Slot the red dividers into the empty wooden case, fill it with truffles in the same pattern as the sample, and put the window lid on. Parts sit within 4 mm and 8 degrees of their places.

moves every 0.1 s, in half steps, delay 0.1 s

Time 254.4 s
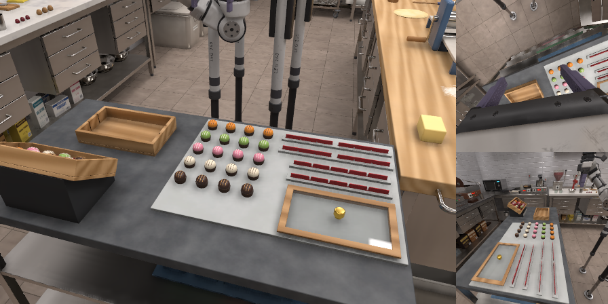C536 R486573537500600499589500454110e427552593

hold
B503503501
B510510505
B520519510
B529527515
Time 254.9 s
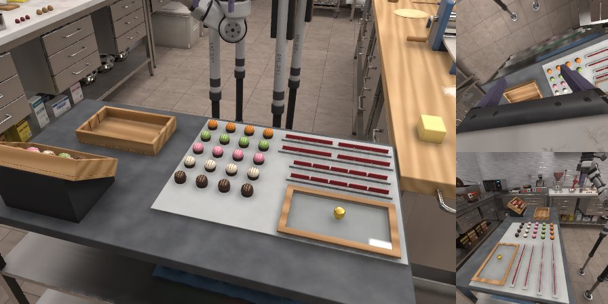C536 R488573534500600499589499455110e428552590

B535533517
B538535518
B537535518
B533531517
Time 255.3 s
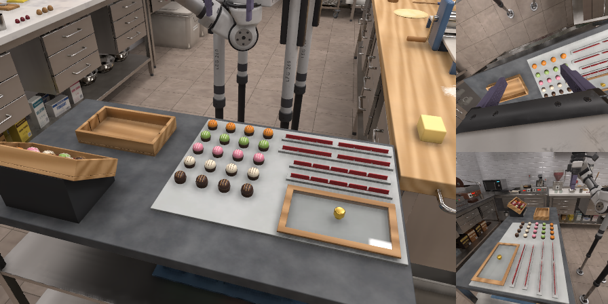C536 R501573511500600499592500460110e437552566

B527525514
B518517509
B508508504
hold
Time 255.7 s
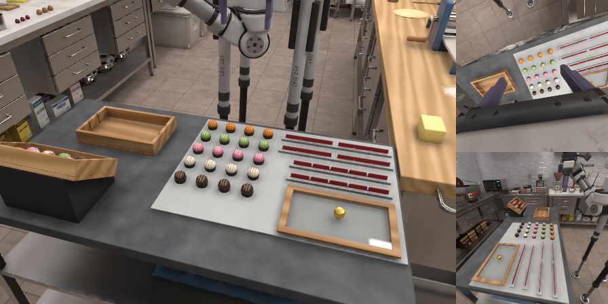C536 R511573495500600499593500463110e446552546

hold
hold
hold
hold
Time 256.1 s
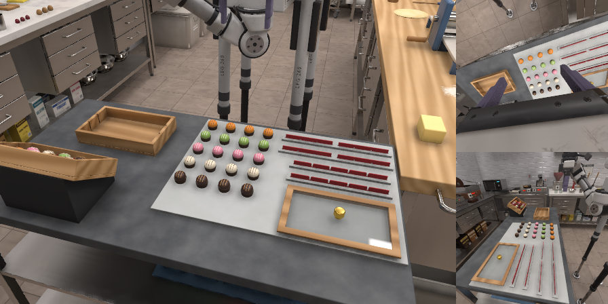C536 R510573496500600499593500463110e446552546

hold
R508506492500506500460
R518514482500512500460
R535528464500524500460e517486467
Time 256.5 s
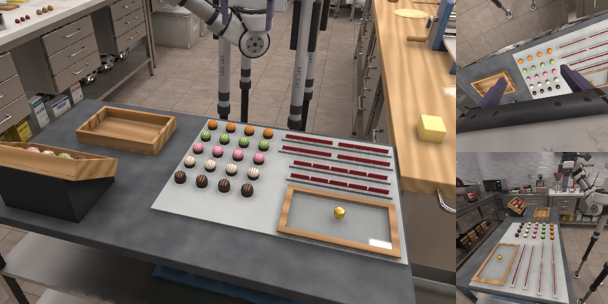C536 R512574495500600499592500461110e447552545

R552540448500536500500e519500428
R565550434500544500500e523518392
R574556426498548500460e530534375
R577560423498552500460e540538376
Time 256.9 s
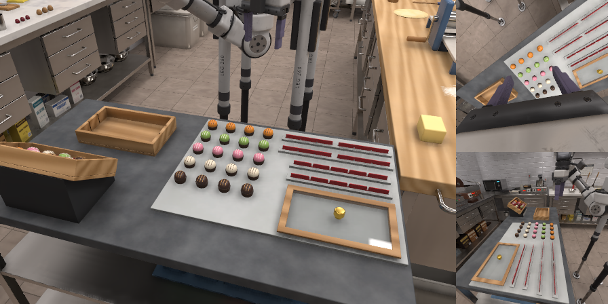C536 R523583483500600500577500437073e451552531

R579560423498552500466e549536387
R579558423498552500500e556528402
R579560423498552500500e561526413
R577560421498552498500e564528420
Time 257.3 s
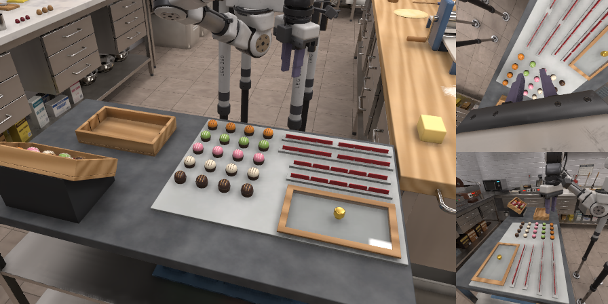C536 R542598464499600500543501410032e465560502

R577560421498552498500e567534424
R577560423498552498500e571528433
R577562423498552500500
R574564426498552500500
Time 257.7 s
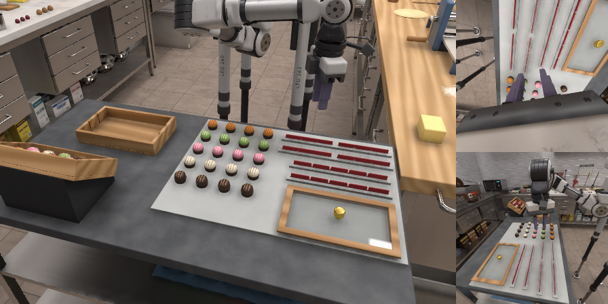C536 R557609449500600501510501400032e477565490

R567566434498550498500
R550562448498540498500
R531554466498528498500
R516538482498516498500
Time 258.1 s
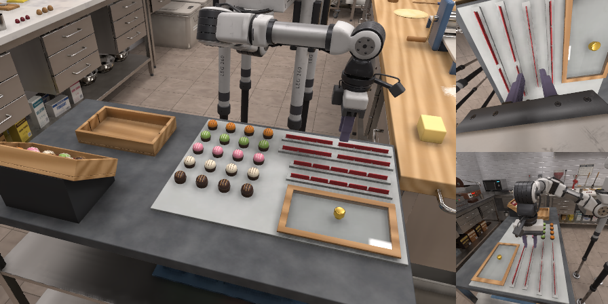C536 R570623436499600501477501403032e492569480

R507522494
R502508498
hold
hold
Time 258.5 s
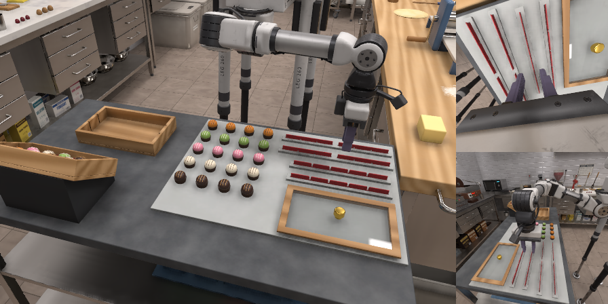C536 R571627435500600500473500404032e494571479

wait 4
R498514500500500500484
R498530500
R498554500
R498572500
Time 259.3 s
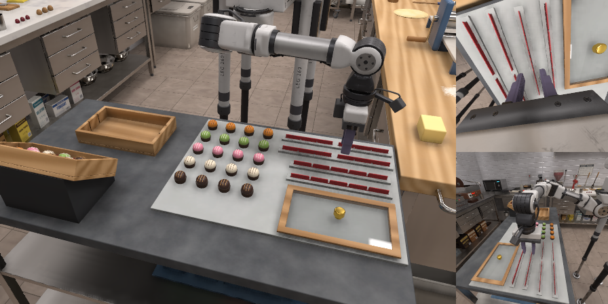C536 R571630435500600500473500404032e493573478

R498570500
R498558502
R498536500
R500520500
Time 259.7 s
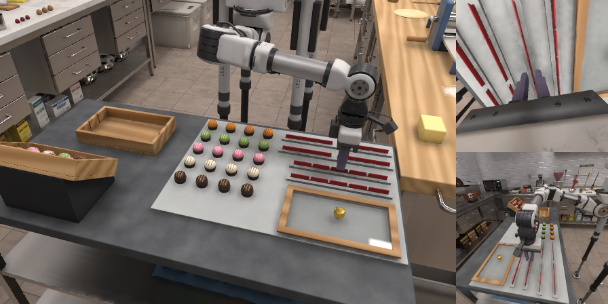C536 R571644435500600500473500404016e492579477

R500508500
hold
R500500500500500502500
R500500500500500502484
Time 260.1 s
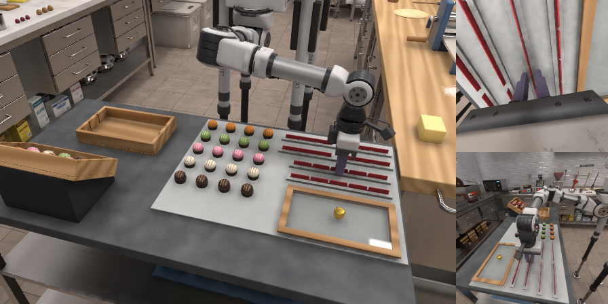C536 R571647435500600500473500404016e492581476

hold
hold
hold
hold
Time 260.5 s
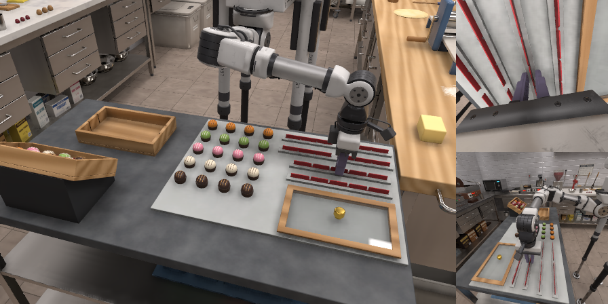C536 R571647435500600500473500404002e493580476

hold
hold
hold
R500488500
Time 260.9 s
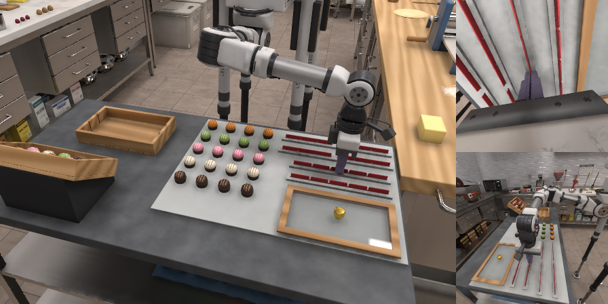C536 R571647435500600500473500404001e493580476

R498472500
R484450503
R463436510
R427438522
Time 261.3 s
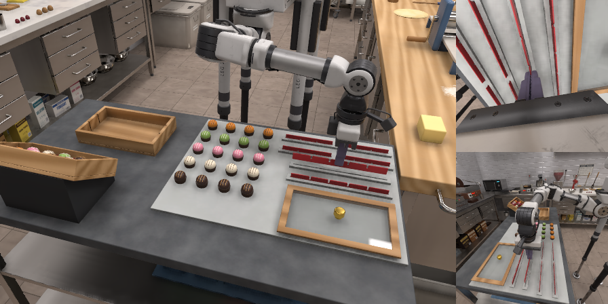C536 R568639436500600500472500404001e491577478

R398452529
R380470533
R374484534
R370494535502500500500
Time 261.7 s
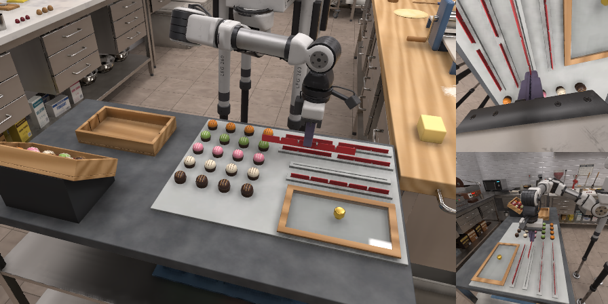C536 R546630442500600499473499404001e474571488

R370500535
R370502535
R372502534
R373500536
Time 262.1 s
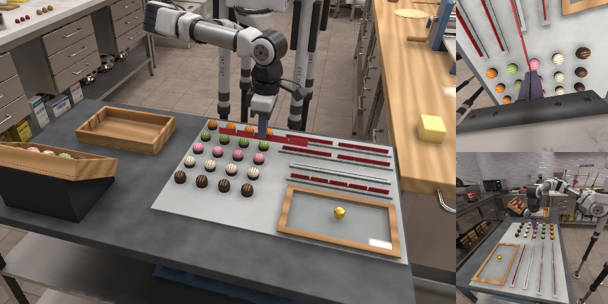C536 R518630450500600499473499404001e453572507

R373500536502500500500
R372500534
R372502534
R373500536
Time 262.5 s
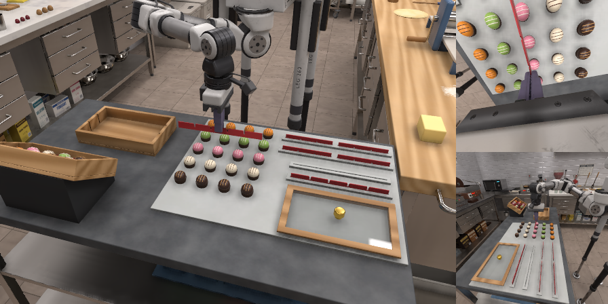C536 R490630458500600500473500404001e440575528

R372500534
R372500534
R373502536
R373502536
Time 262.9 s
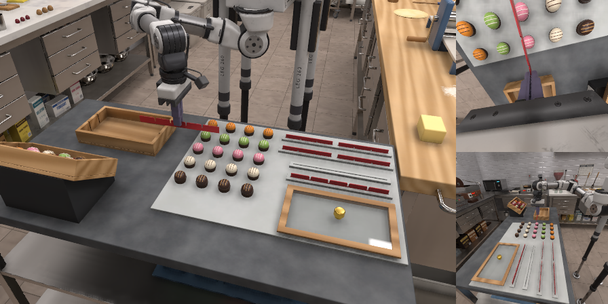C536 R458630467500600500473500404001e433581551

R373502536
R376506534
R384512532500500500500
R406518527
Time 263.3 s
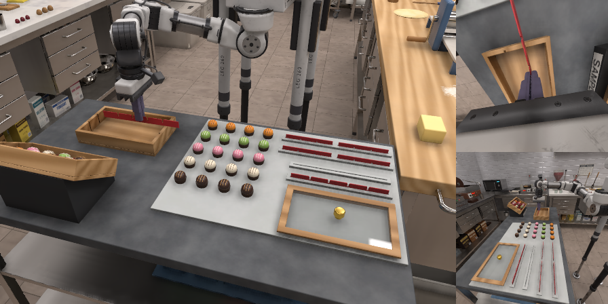C536 R435631473500600500473500404001e432583560

R433522519
R463520508
R486514501
R498506500
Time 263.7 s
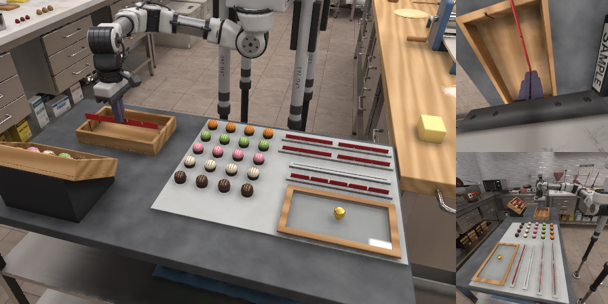C536 R422635477500600500473500404001e431587565

hold
hold
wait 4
R500502502
R501506504
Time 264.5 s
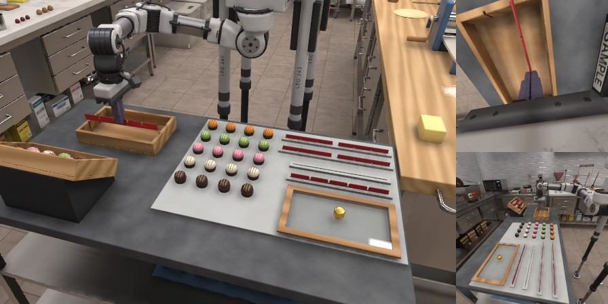C536 R422635477500600500473500404001e431587565

R501508506
R501510504502500500500
R500510502
R500510500
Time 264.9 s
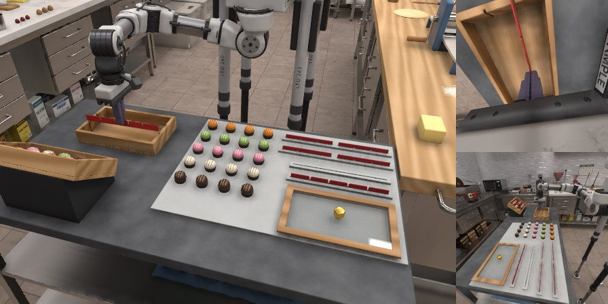C536 R422637478500600500473500404001e431588566

R500510500
R500510500
R500510500
R500510500
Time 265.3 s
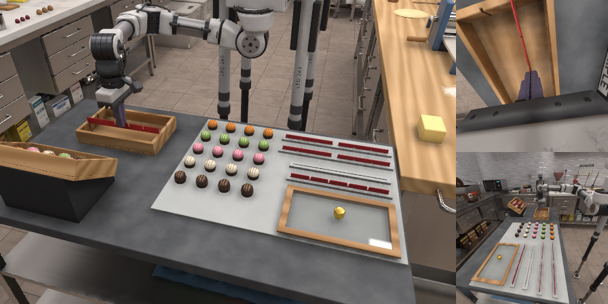C536 R422639478500600500473500404001e431589566

R500512500
R500512500
R500510500
R500510500
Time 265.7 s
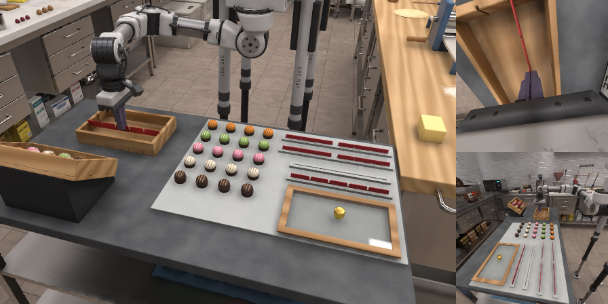C536 R422641478500600500473500404001e431590566

R500510500
R500510500
R500510500
R500512500
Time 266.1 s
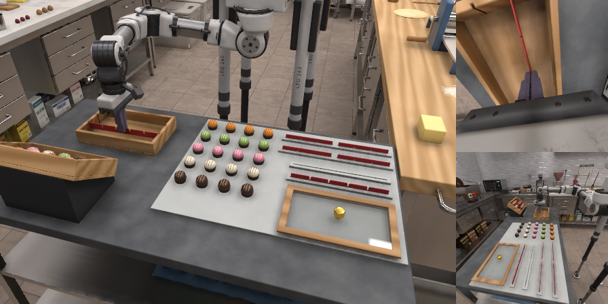C536 R422644478500600500473500404001e431591566

R500512500
R500510500
R500508500
hold
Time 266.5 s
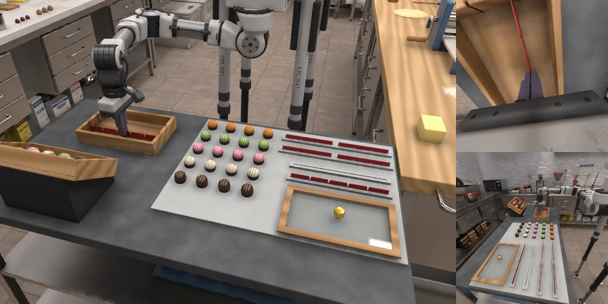C536 R422646478500600500473500404001e430592566

hold
R500502500500500500512
hold
hold
R500500500
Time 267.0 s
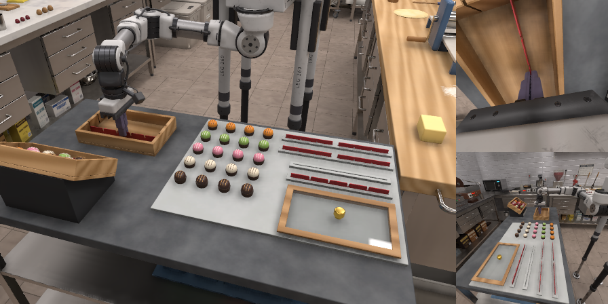C536 R422647478500600500473500404006e430592566

hold
hold
R500486500
R502468500
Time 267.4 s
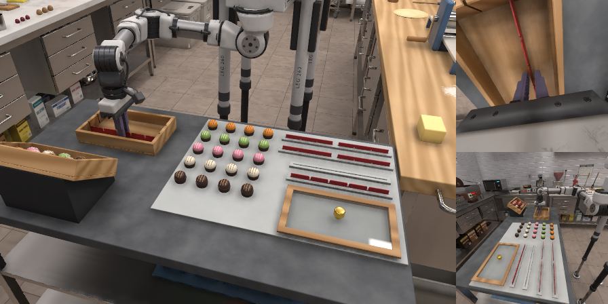C536 R422647478500600500473500404013e430592566

R515442495
R535426484
R570434472
R600454461500500500519
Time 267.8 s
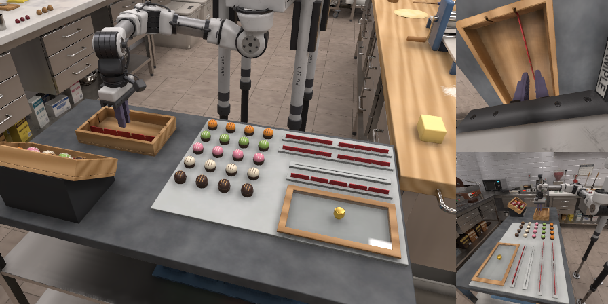C536 R426635476500600500473500404013e431586564

R615474456
R619488453
R621496453
R621498453
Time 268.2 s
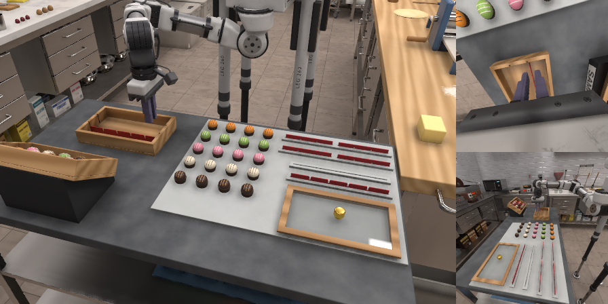C536 R450628467500600500473500404014e433581553

R621498453
R621500455
R621500455
R621500453498500500500
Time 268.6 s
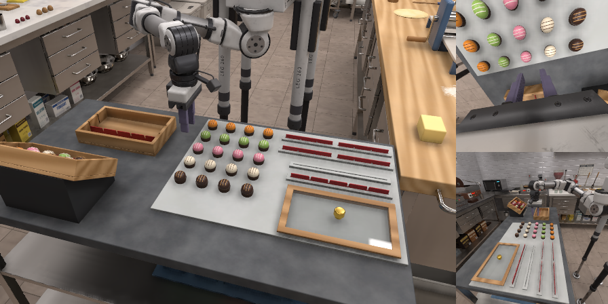C536 R476628457500600501472501404032e437577536

R619500453
R619500455
R621500455
R621500455
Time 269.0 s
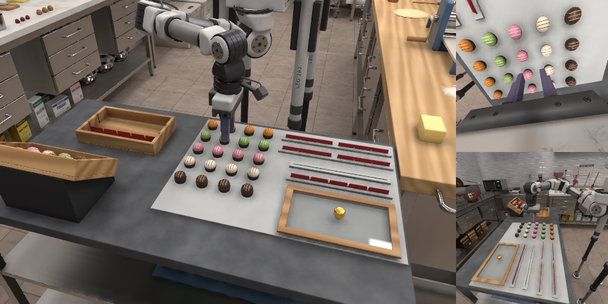C536 R502628447499600501472500404032e447574515

R621500453
R621498453
R621500455
R619500455
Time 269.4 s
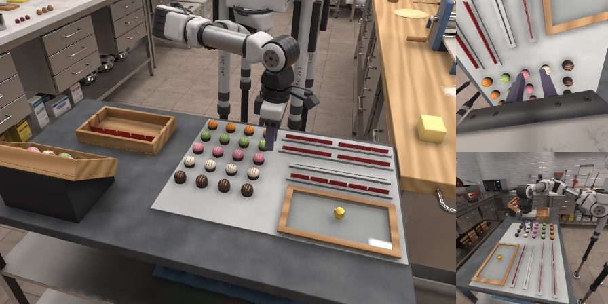C536 R529628437500600501472501404032e463573496

R617500456
R615498456498500498500
R598500464
R574500471
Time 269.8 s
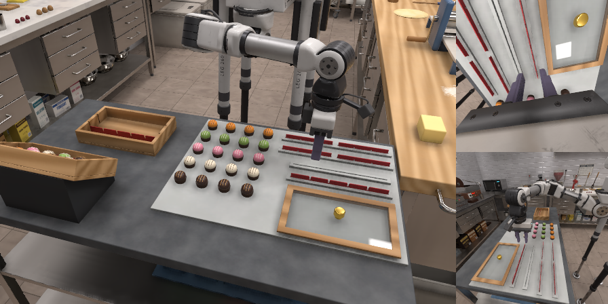C536 R555628427500600501472501404032e485573481

R545500482
R522500489
R507500494
R502500500
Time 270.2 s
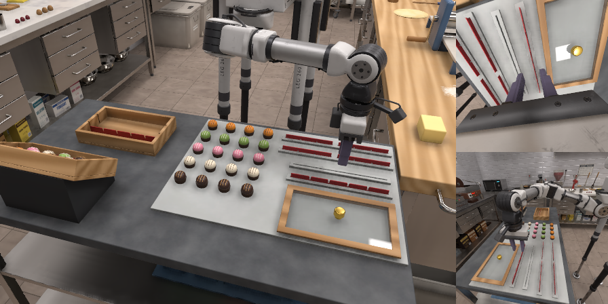C536 R566628422500600501472501404032e496575477

hold
hold
hold
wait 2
R500512498500500500484
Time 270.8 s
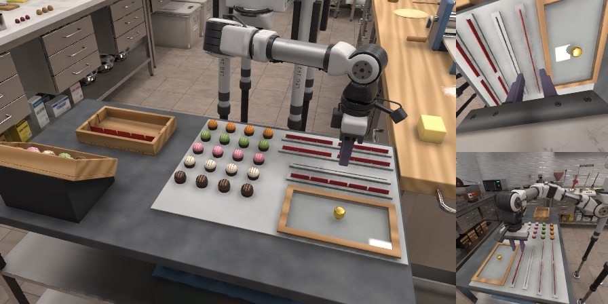C536 R566628422500600500472500404032e496575477

R500526498
R502550500
R502568498
R502568498
